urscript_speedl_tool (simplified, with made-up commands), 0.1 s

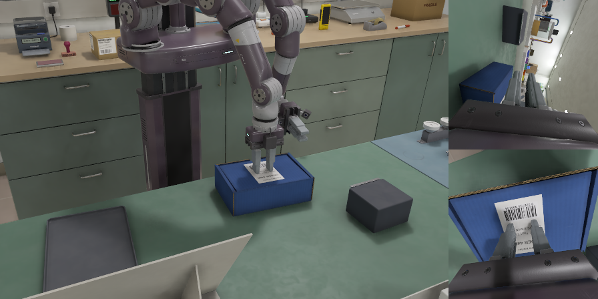R 113 601 1040, 0 100 -1, 94 0 33, 31. L 242 559 1167, 32 15 -94, 5 -99 -14, 14. Base. Camera 689, 0 46 89, 100 -1 0

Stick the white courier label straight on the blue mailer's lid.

right: speedl(in_tool([0.089, 0.003, -0.035, 0.00, 0.00, 0.00]), a=5)
right: rq_move(172)
left: speedl(in_tool([0.105, 0.021, -0.003, 0.00, 0.00, 0.00]), a=5)
left: rq_move(217)
set_base([0.000, 0.000, 0.00])
